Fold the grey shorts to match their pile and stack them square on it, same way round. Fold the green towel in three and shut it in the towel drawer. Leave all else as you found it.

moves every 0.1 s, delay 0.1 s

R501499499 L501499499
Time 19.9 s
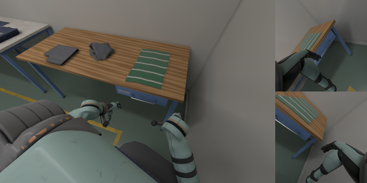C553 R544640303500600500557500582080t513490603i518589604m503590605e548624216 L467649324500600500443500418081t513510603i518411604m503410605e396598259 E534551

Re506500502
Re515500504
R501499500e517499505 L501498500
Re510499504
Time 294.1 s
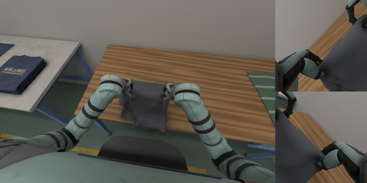C557 R537621321493600504505496600002t515534603i518549605m503548605e581618250 L492621328508600501474503403006t513471604i519453606m502453605e431619271 E508555

R503505511497500500500 L502504511498500501500
R503506513497500500500 L502505513497500501500
R503506513497500500500 L502506513497500501500
R504506512497500500500 L502506513497500501500
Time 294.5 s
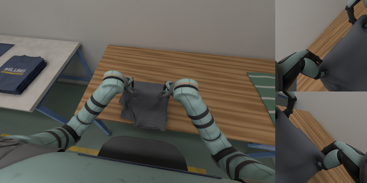C557 R538623326493600500505501600002t515533603i518548605m503548605e582617253 L493623333507600498474499403006t513471604i519453606m502453605e432618274 E508555

R504506512497500500500 L502506513497500500500
R503506513498500501500 L502506512498501500500
R503507513498500501500 L502507512498501501500
R503507513497500500500 L502508513497500501500
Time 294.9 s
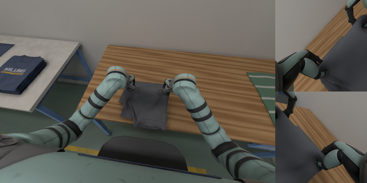C557 R540627331492600495505505600002t515533603i518548605m503548605e582615256 L494627338506600493473495404006t513471604i519453606m502453605e433616278 E508555

R503508512497500500500 L501508513497500501500
R503508512497499500500 L501508513497500501500
R502508513497499500500 L501509512497500501500
R502509512496500500500 L501509512497500501500
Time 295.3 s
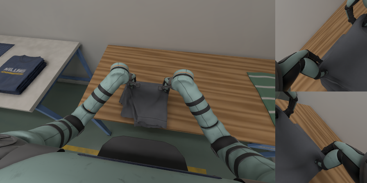C557 R541631336492599490505510599002t515533603i518548605m503548605e582613260 L495631343504599488473490404006t513471604i519453606m502453605e435614282 E508555

R502509512496500500500 L501509512496500501500
R503510512497500500500t502527485 L501509512496500501500
R503510512497500501500 L501510512497500501500
R502510512496500500500 L501510512497501501500
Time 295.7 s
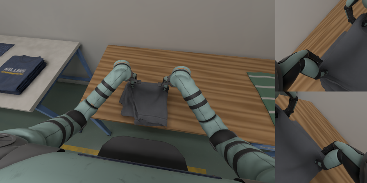C557 R542637342492598484504517599002t515533603i518548605m503548605e581611265 L496637349502598482473483405006t513472604i519453606m502453605e437612286 E508555

R502510512496500500500 L501510512496501501500
R502510512496500500500 L501510512496500501500
R503510512497500500500 L501511512497500501500
R503510512496499500500 L501511512496500501500
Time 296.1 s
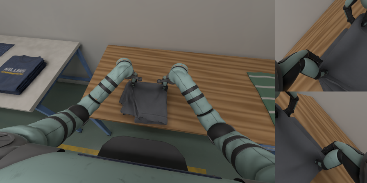C557 R542642348492597477504523597002t515533603i518548605m503548605e579608270 L497642355501597476473477407006t514472605i519453606m502453605e440609290 E508555

R502510512495499500500 L501510512495500501500
R502510512495500501500 L501510512495500502500
R502511511494500501500t502528485 L501510512495501502500
R503511511494500500500 L502511511495501502500e508483518
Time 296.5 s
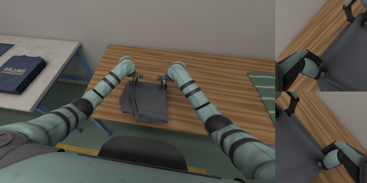C557 R543647352491595470503530595002t515533603i518548605m503548604e577604276 L498647359499595469473470409006t514472605i519454606m502453605e444605295 E508555

R502510511495500500500 L501510510495500501500e506481519
R501505506 L499505507i497523489e504488511
L499500502499500500500
hold
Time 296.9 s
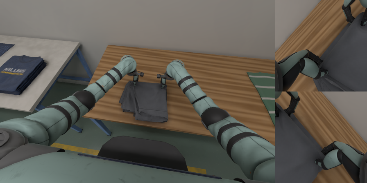C557 R544652356491592463503537593002t515533603i518548605m503548604e574600281 L498652363497592462473463411006t514472605i518454606m502454605e447599301 E508555

Li497523488
Lm502512495
Lt504466483
hold
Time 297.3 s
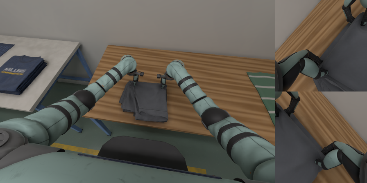C557 R544651356491593463503537593002t515533603i518548605m503548604e574600281 L498652364497592462473462411005t514472605i518454606m501454605e447599302 E508555

Li497523488
hold
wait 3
R500500501498499500500 L499500502499500501500
R500502502496499500500 L499501504497500501500i497524488
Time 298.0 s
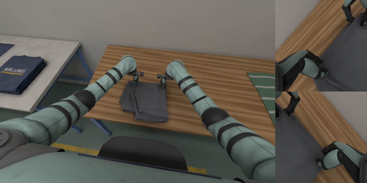C557 R544652356491593464503537593002t515533603i518548605m503548604e574600281 L498652364497592462473462411005t514473605i518454606m501455605e447599302 E508555

R500502503495500500500 L499502505496500501500
R500502503495500500500 L499502505496500502500t503465482
R500501503496500500500 L499502505496501502500t504464482
R500501502496499500500 L499502504496501501500
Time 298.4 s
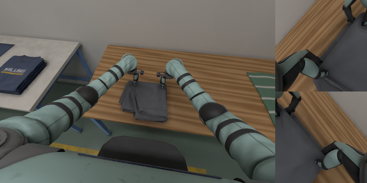C557 R544653358491590457502543590002t515533603i518548605m503548604e570596285 L498653366495590457474457414005t514473605i518455606m501455605e451595305 E508555

R500502502496499500500 L499501504496500501500m504511494
R500501502496500500500 L499501504496500502500
hold
L498499501
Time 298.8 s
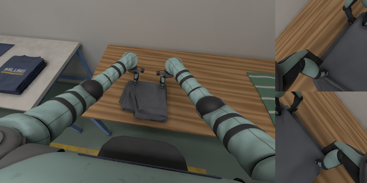C557 R544654359491587452501549587002t515533603i518548605m503547604e567591290 L499654367494587451474451417006t514473605i518455606m505455606e458588308 E508555

L498499500500500500500
hold
R500499499
hold
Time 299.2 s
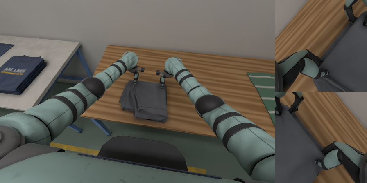C557 R543654359491587451501550587002t515533603i518548605m503547604e566591290 L498654368493586450474450417006t514474605i519455606m508455606e459587309 E508555

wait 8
Rt502528485i498479490 Lt503464483
Rt501522490i499484493m501493497 Lt501470488i497517492m496509495
Rt499508497i499493497m500498499 Lt499484496i498505497m496502498
Rt497499501i498500500m500501501 Lt498495499i499497499m497498499
Rt496498501i497501500 Lt499495499i499497499m500497499
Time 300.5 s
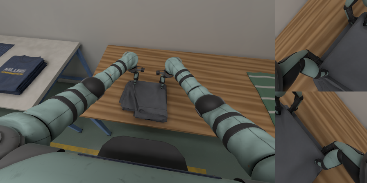C557 R544655359491587451501550587003t516532604i521547605m504548605e566591290 L498654368493586450474450417007t514474606i519455606m504454606e459587309 E508555

Ri498500500 Li499499499
Rt497497500i499501499m500502500 Lt499495498i499499499m500499499
Rt498497499i499502499m500503499 Lt498496498i499498499m500498499
Rt498497499
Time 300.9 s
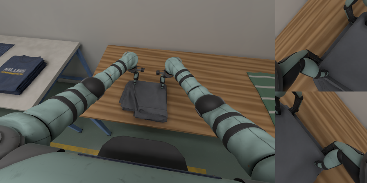C557 R544655359491587451501550587008t513529605i517550606m504549606e566591290 L498655368493586450474450417012t514474606i517449606m504449606e459587309 E508555

Lt498496498i500500499
Rt499496500i500504500m500503501 Lt499499498i500498499m500497499
R500498499i501504500 Lt499500498
Rt500495500i501504500m500504500 Lt499502499i500496499m499496499
